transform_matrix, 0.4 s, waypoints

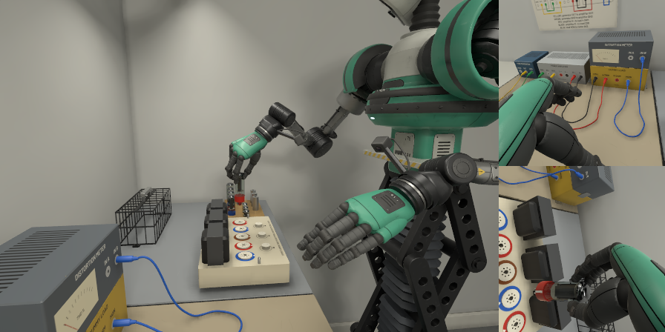R 464 -100 235, 28 -35 -89, 79 62 0, 21, tips 15 26 125, 25 63 126, 6 61 125, -10 43 56, -22 42 51. L 340 279 201, 50 -32 -81, -78 -57 -25, 96, tips 15 12 123, 21 -106 124, 4 -106 125, -13 -107 122, -28 -104 102. Base. Camera 507 685 411, -9 -98 -18, -100 10 -1
right matrix: -0.550 0.788 0.278 0.464 0.704 0.616 -0.354 -0.100 -0.450 0.001 -0.893 0.235; gripper: 0.021; thumb: 0.015 0.026 0.125; index: 0.025 0.063 0.126; middle: 0.006 0.061 0.125; ring: -0.010 0.043 0.056; little: -0.022 0.042 0.051
left matrix: 0.379 -0.780 0.498 0.340 -0.755 -0.572 -0.321 0.279 0.535 -0.255 -0.806 0.201; gripper: 0.096; thumb: 0.015 0.012 0.123; index: 0.021 -0.106 0.124; middle: 0.004 -0.106 0.125; ring: -0.013 -0.107 0.122; little: -0.028 -0.104 0.102
base: 0.000 0.000 0.000

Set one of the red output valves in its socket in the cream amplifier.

right matrix: -0.714 0.607 0.348 0.456 0.553 0.794 -0.251 -0.015 -0.429 0.013 -0.903 0.196; gripper: 0.006; thumb: 0.018 0.043 0.120; index: 0.022 0.052 0.123; middle: 0.006 0.055 0.123; ring: -0.010 0.042 0.056; little: -0.021 0.041 0.052
left matrix: 0.379 -0.780 0.498 0.340 -0.755 -0.572 -0.321 0.279 0.535 -0.254 -0.806 0.201
